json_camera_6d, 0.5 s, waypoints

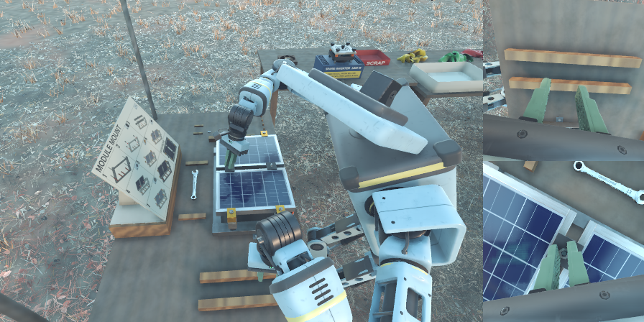R -49 13 1021, -23 84 49, -70 -49 52, 12. L 71 291 645, -1 72 69, -100 -7 6, 34. Base. Camera 1643, 0 -73 -69
{"right": {"position": [-0.049, 0.013, 1.021], "rotation": [-0.680, 0.217, -0.700, -0.696, -0.493, 0.523], "gripper": 0.012}, "left": {"position": [0.071, 0.291, 0.645], "rotation": [-0.095, 0.685, -0.722, -0.995, -0.070, 0.064], "gripper": 0.034}, "base": [0.000, 0.000, 0.000]}

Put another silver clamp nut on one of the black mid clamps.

{"right": {"position": [-0.049, 0.013, 1.021], "rotation": [-0.680, 0.219, -0.700, -0.696, -0.493, 0.522], "gripper": 0.027}, "left": {"position": [0.071, 0.291, 0.645], "rotation": [-0.093, 0.684, -0.724, -0.996, -0.069, 0.063], "gripper": 0.034}, "base": [0.000, 0.000, 0.000]}
